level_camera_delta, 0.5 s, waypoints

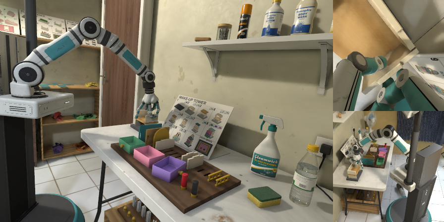R -68 292 1236, 16 98 10, 56 0 -83, 22, tips 0 -17 147, -20 7 93, 12 16 147, -12 16 147, -95 -31 141. Base. Camera 1153, 2 20 98, 100 -10 0

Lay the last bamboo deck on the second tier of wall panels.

R505458465499503495501t500500500i500500501m500500500r500500500l498499499 B500500500
